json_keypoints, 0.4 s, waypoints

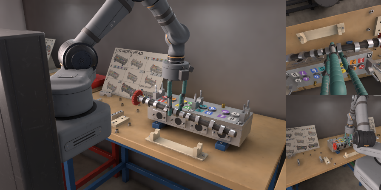R 513 -69 950, -1 1 -100, -51 86 1, 39. Base. Camera -318 -538 1359, 75 56 -34, 60 -80 0
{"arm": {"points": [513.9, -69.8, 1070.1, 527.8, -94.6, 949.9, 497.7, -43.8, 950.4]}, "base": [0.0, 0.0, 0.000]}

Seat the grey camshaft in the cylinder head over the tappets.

{"arm": {"points": [598.0, -69.0, 1142.6, 608.1, -86.9, 1022.7, 587.8, -52.7, 1022.6]}, "base": [0.0, 0.2, 0.000]}
